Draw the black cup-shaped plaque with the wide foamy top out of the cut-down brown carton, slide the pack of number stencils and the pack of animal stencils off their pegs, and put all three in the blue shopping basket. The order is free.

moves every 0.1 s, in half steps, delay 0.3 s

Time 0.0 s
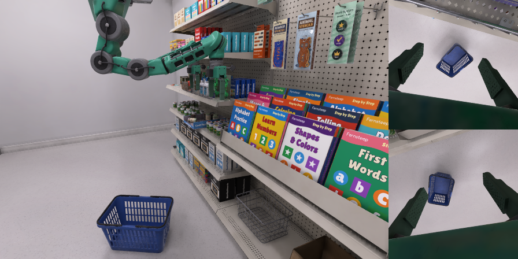C518 R525544512500600500536500407104e434506515 L498544614500600500536500407104e407504622

hold
R497494508498496496500 L495500504503504497500
R492486523498488490500 L487500510506510489500
R483476537498480486500e466522508 L478502514510514483500e472514501
R477470549497476482500 L471504519514518477500
R479466552496472480500 L471502519514520472500
R479464554497472477500 L469500519516522471500
R478466557497472477500 L472494521518522475500
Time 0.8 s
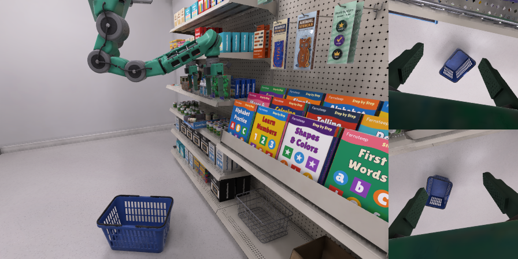C518 R523540517508600499545496411104e430508516 L496544616508600505529502404104e402507622

R478464557497472477500 L473488522519524477500
R480464556495472478500 L474480526517524480500
R478464557495472478500 L473472529519526483500
R478464557498472479500 L475460532520526485500
R478462557498470479500 L476452536523528488500
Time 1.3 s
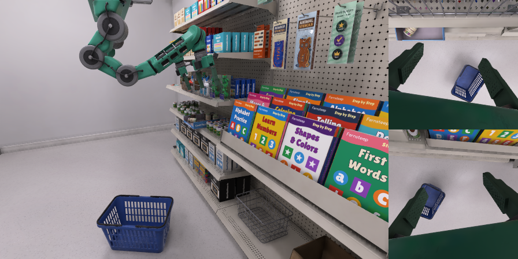C518 R518531531528596500563482425104e418513517 L488542622533593515511512401104e381516624

R478462557497470477500 L477446538525528492500
R479462559497472477500e469504489 L479444537524528494500
R477462559495472478500 L479440539524528494500
R476462558496472480500 L479440539524528494500
R476464558498472479500 L479442537524528494500
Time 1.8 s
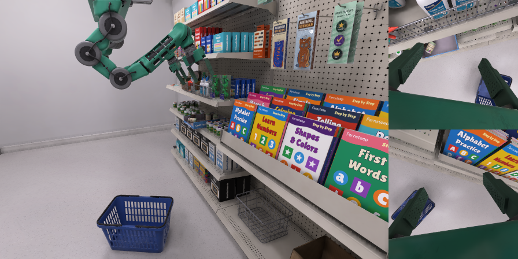C518 R512520548547588507576464446104e408516516 L481529632549584522487532406104e366517626

R477462559497472477500 L481440536524528494500
R475462560497472477500 L480440535526528494500
R475460560497472477500 L479440537526526494500
R479464552497474482500 L481448532521524493500
R482472545497478484500 L485456526517520495500
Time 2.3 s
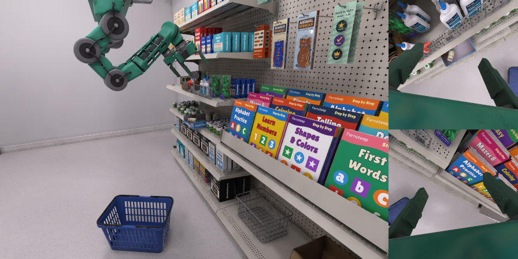C518 R506511561559579516578448465104e404518513 L477515640558577525468550420104e359515626

R488482529500486489500 L490472517512514497500
R495492513 L495486509
hold
hold
hold
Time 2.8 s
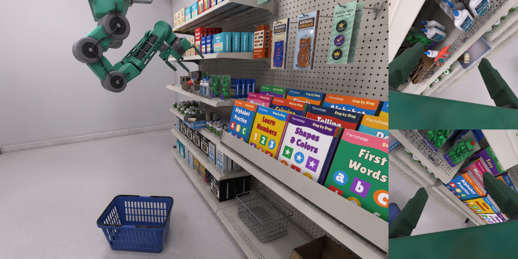C518 R502504572566571526575437480104e402519511 L472504647566571526458563435104e354514625

R499498498 L500498500
R500490500e500488500 L500488500e500490500
R500474500e500472500 L500472500e500472500
R500456500e503458501 L500456500e502458499
R500446500e503452503 L500448500e504454500
R500444500e503450503 L500446500e504452500
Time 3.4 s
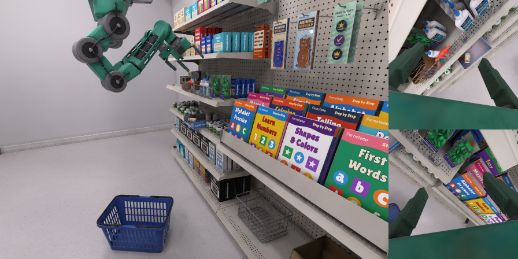C518 R502503572566571526575437480104e402517511 L472503647566571526458563435104e354512625

R500450500e503452501 L500450500e502452499
R500456500e500454500 L500456500e498452501
R500466500e494456496 L500468500e493456499
R500484500 L500486500e493474499
hold
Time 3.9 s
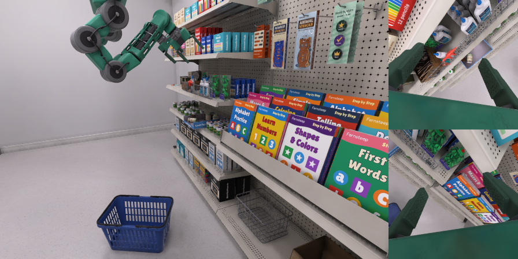C518 R502491572566571526575437480104e403507511 L473491647566571526458563435104e355502625

hold
hold
hold
L500498500
B500499500
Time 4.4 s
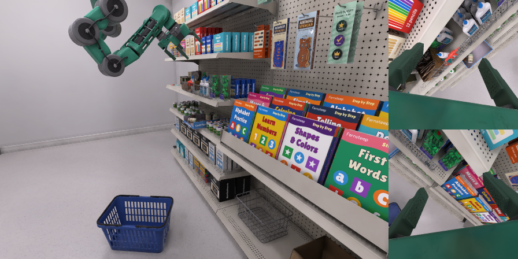C518 R502486572566571526575437480104e402501511 L472487647566571526458563435104e353496625

B500494500
B501486500
B501478500
B501470500
B502463501
B502456501
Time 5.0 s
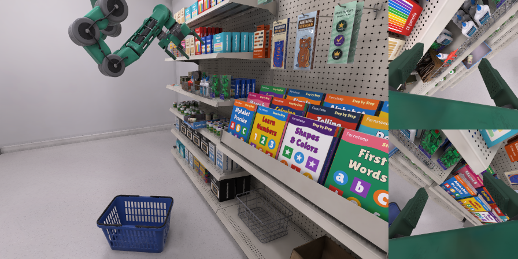C518 R503486569566571526575437480104e403501508 L474486644566571526458563435104e355496623

B503450501
B503444500
B503440500
B503435500
B503432501
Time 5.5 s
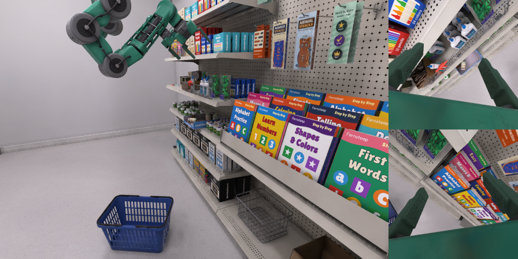C518 R512486549566571526575437480104e412501490 L483486624566571526458563435104e363496604

B503429501
B503427501
B504426501
B504426501
B504428501
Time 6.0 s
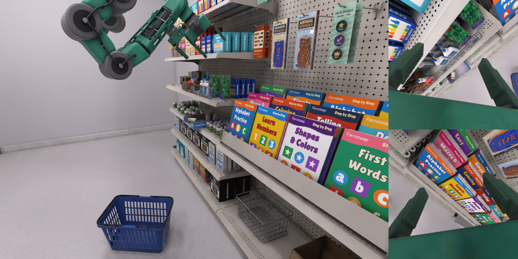C518 R527486517566571526575437480104e426501458 L497486591566571526458563435104e377496572

B503430500
B503431500
B503435501
B503440501
B503445501
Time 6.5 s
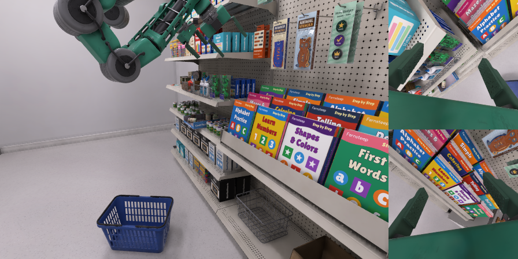C518 R544486478566571526575437481104e445501416 L515486553566571526458563435104e396496530

B502449500
L500500500 B500455500
B499462500
B500470501
B500477501
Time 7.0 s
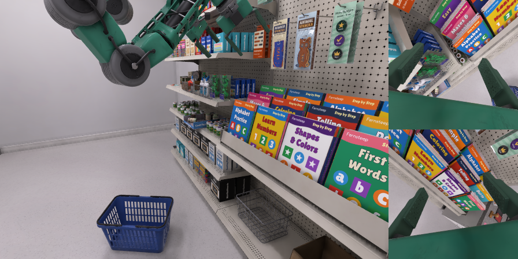C518 R555486454566571527575437481104e455501394 L525486529566571526458563435104e406496508

B500485500
B500493500
hold
hold
hold
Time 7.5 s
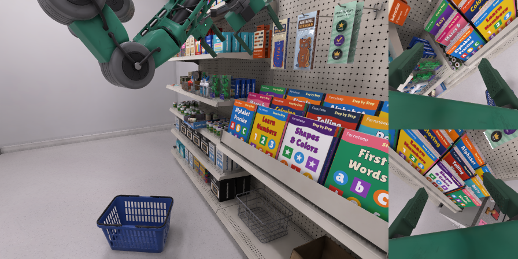C518 R560486442566571527575437481104e461501380 L530486516566571526458563434104e411496494

hold
hold
R519486514496496500460 L523486508503504503460e542508502
R543470530490490498460 L549470514509510505460
R567454546487486495460 L578454521511516506460e611496512
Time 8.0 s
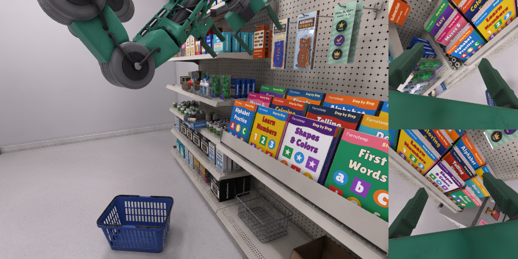C518 R560486443566571527575437481104e461501380 L530486517566571526458563435104e411496494

R574450551485484495500 L586450525514518507500
R577444554483482496460 L591444525515518509500
R580442555483482496460 L591444527515518509460
R577444554482482494464 L591444527515518509460
R578444556482482494500 L591444527516520508465
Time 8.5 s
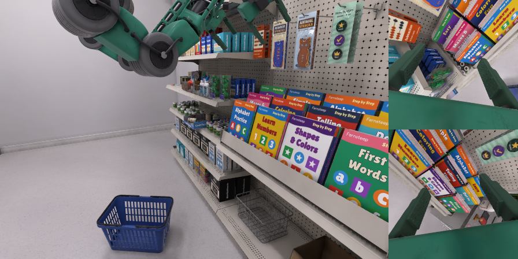C518 R573477452564572526575434495087e474496390 L545477521565572525448566445095e431495496

R578444556483482496500 L591444525516520506500
R576446553485482495500 L588448524514518507500
R565454546487484495500 L577456522513516505500
R552464537490488496500e550462537 L562464518510512504500e534476508
R528482521495492498500 L534482508505508502500e537484506
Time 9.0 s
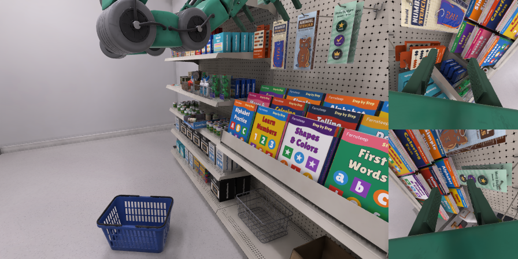C518 R593463466563574524572433517047e495481406 L569463528563574524435567464050e457480500

Le520496502
R500500500
hold
hold
hold
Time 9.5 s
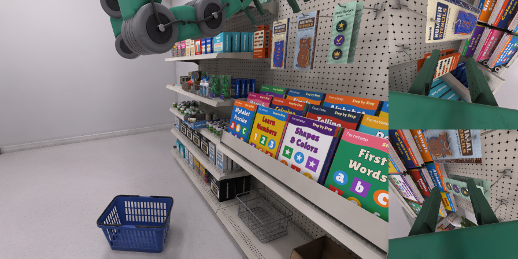C518 R602457472562574524569433527047e506472414 L579457530562574524431567473047e469471503

R519498518496500510500 L522498506496500510500
R534494535491500519500 L544494512493500520500
R546484543490500522500 L558484519492500523500
R540490539492500523500 L550488516491498521500
R534494535492502523500 L542494513491498521500
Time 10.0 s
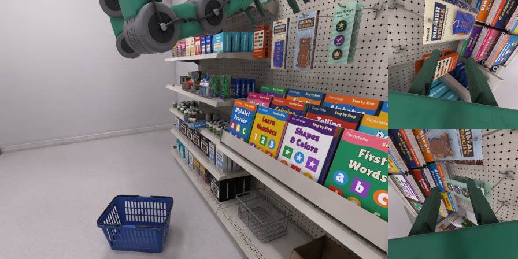C518 R604457474559578523572437528047e507470415 L582457531559578523427563472047e471470503

R535500533492502523500 L542500513490500524500
R536508528492500523500 L542508513490500524500
R533518523490500524500 L538518512490500524500
R529524518491500521500 L532526510491500521500
R526528515494498518500 L529528512492500516500
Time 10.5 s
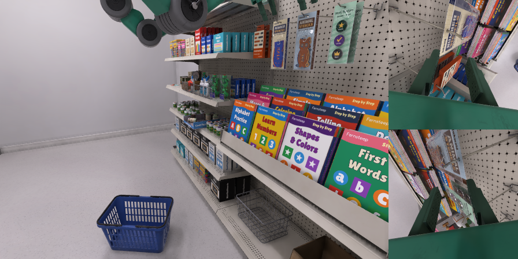C518 R614455484542590516584456532047e521448424 L594456535541590516416544467046e487448507

R524538510494498516500 L524534510494500516500
R518540507496500510500e528504514 L518540507496500510500e529506512
R516540506e520534511 L513540505
R505534502 L505536502e510540502
R503512501 Le503516501
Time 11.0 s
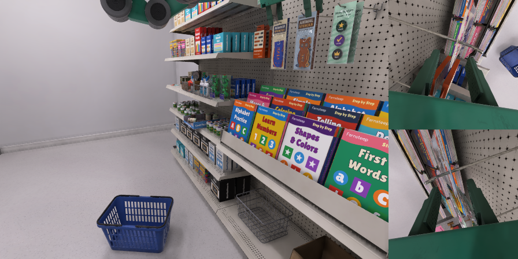C518 R621463487525596509590474535047e530429429 L602463537524596510410526465047e497430511

hold
R503498501500500500460 L501498502500500500460
R500502500500500500460 L500502500500500500460
R500500500500500500460 L500500500500500500460
hold
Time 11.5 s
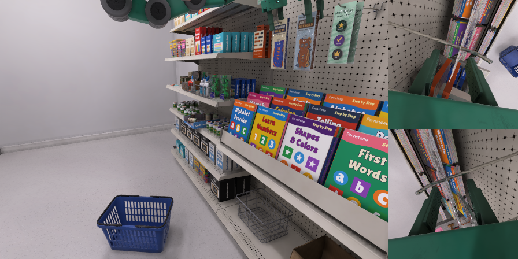C518 R623468488524597509590474535047e533434431 L603468538524597510410526465046e500436512

hold
R498502501500500500460 L500500500500500500460
L500500500500500500465
R500500500
hold
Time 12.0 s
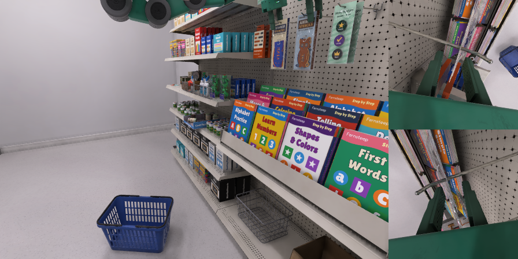C518 R623468488524597509590474535023e533434431 L603468538524597510410526465026e500436512

hold
hold
hold
hold
hold
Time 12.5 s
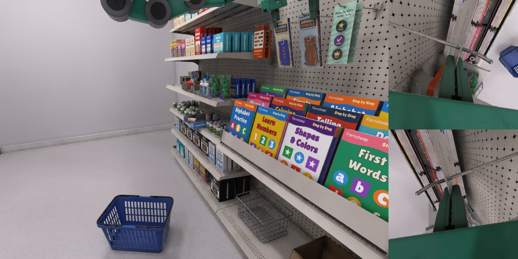C518 R623468488524597509590474535001e533434431 L603468538524597510410526465001e500436512

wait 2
R487498495497500508500 L487498495497500508500
R472496490495500515500 L474496489492500516500
R466492486494500518500 L469494487491500521500
R468492485494500516500e498480496 L467494488493500518500e507482501
R469488487496500512500e505516502 L469490487496500512500e504512500
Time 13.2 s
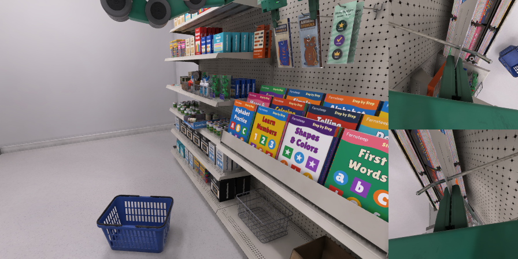C518 R621468487521597508591478535000e533431430 L601468537521598508409522464000e500432512

R471486488499500507500 L471486488
R469486489 L471484488500502500500
R467480488500500496500 L471482488502500495500
R461490486502500490500 L466490486502500490500
R458496483504500488500 L459492485505500487500
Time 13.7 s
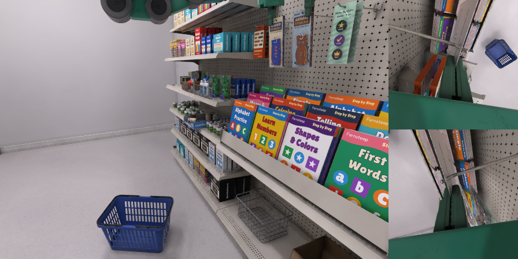C518 R614466484511599505593488536000e533433430 L594466535510599504407511464000e500432512

R455500480505500487500 L454496484505500487500
R449506476505500487500 L447504483505500487500
R443516472505500487500 L440514482505500487500
R437522470504500488500 L432520478505500487500
R437526468504500490500 L432522478505500487500
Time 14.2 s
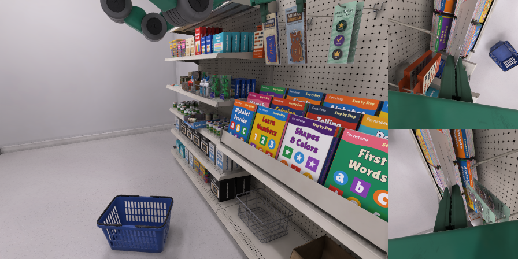C518 R604463481520598508591479535000e525447427 L585463531519598507409520465000e492446509

R437526468504500490500e435558458 L432524478504500490500e422558481
R431536464504500490500 L426534475504500490500
R427544461502500490500 L423542472503500492500
R428558459 L422556470502500495500
R432568457 L426568468
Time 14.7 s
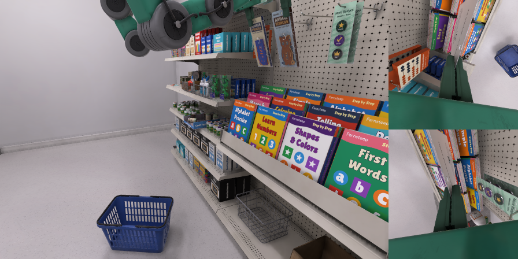C518 R588468473530594512588467534000e510466419 L569468526531594512412533466000e475465504

R435580458499500503500 L429580465499500503500
R436588457496500506500 L431588466499500507500
R439590458497500508500 L436592466497500508500
R442592459496500510500 L438594465498500510500
R442592459496500510500 L437592464496500510500
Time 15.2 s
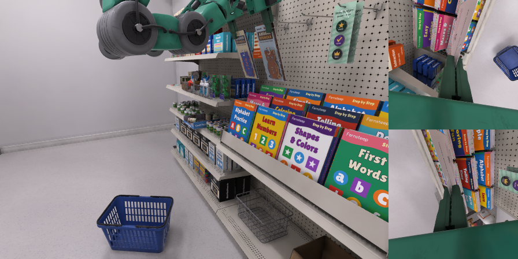C518 R570483462534593514587463533000e493484406 L549482518535593513413537466000e454483499

R443590461495500509500 L439590467496500510500
R441590464497500508500 L439592469495500509500
R442594466498500510500 L439594469497500508500
R443596468496500510500 L440596471498500510500
R444596469496500510500 L441596473496500510500
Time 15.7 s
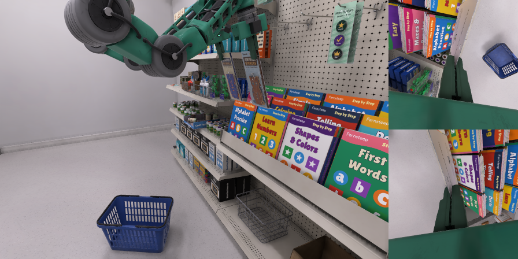C518 R553508451527596511589471535000e474500391 L531508509527596510411529465000e432498495

R443596474496500510500 L444596476496498510500
R444598476496500510500 L444598476496498510500
R448598479496498510500 L445598478496500510500
R448598480496498510500 L446598479494500511500
R451590482496500510500 L450590480496500510500
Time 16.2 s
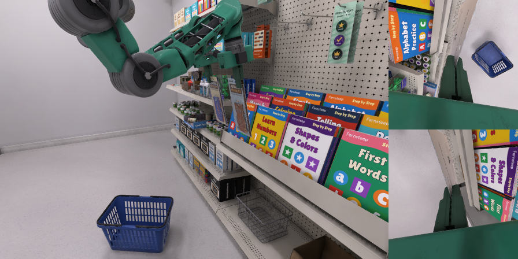C518 R540530444519598508591479535000e463507381 L517531502520598508409521464000e417505495

R458576483497500508500 L458576483497500508500
R471552488498500505500 L471552488498500505500
R487526495 L487526495
hold
hold
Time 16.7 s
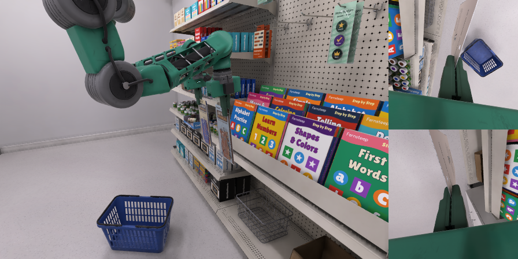C518 R527554439511599504592488537000e454511372 L504554497511599504408512463000e404508495

hold
B500501501
B498506509
B493517525
B488529543
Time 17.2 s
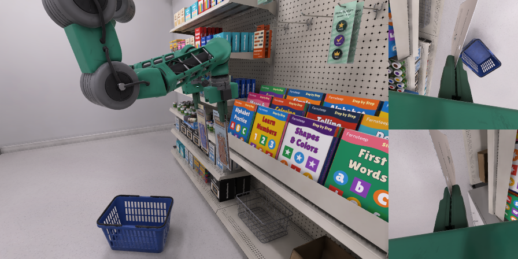C518 R525557438510599504592490537000e453511371 L502558496510599504408510463000e403509495

B484539556
B483542561
B483540559
B486533550
B490523535
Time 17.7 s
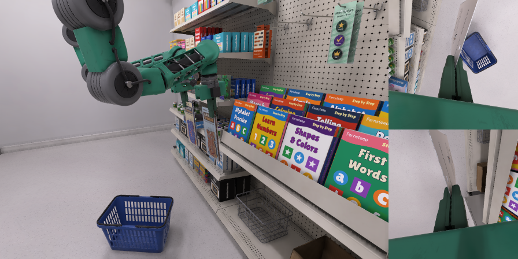C518 R515557459509599505587490549000e452511380 L484557514509599505413510451000e389509498

B496511517
B499509512
B499517524
B496530542
B494541556
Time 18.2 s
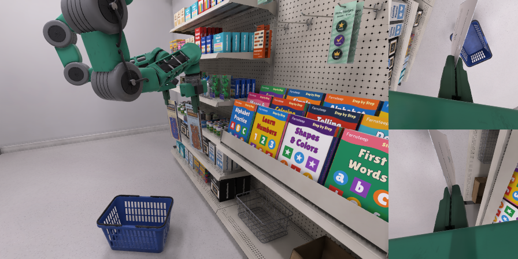C518 R501557479509599506579490560000e449511394 L463558528508599506421510439000e367509500

B494546562
B494545561
B495538550
B496527535
B499513517
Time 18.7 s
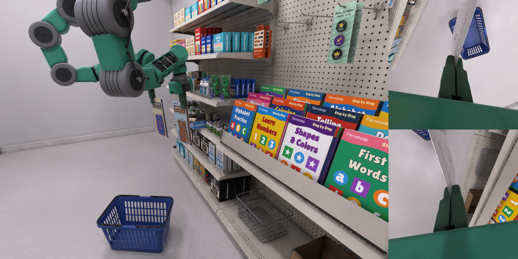C518 R483557504507599508568490573000e448511409 L437557547507599508432510427000e351509502

B501508513
B503515524
B505529541
B506540555
B507545562
